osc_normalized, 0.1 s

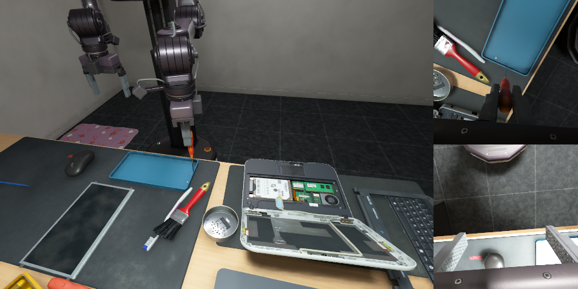R 443 32 925, 0 0 -100, 0 100 0, 110. L 607 360 893, 0 0 -100, -94 -34 0, 17. Camera 1022 550 1227, -75 -20 -63, -23 97 -4

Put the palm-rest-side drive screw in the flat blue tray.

[0.000, 0.000, 0.000, 0.000, 0.000, 0.000, -1.00, -0.003, 0.007, 0.024, 0.000, 0.000, 0.000, 0.99]
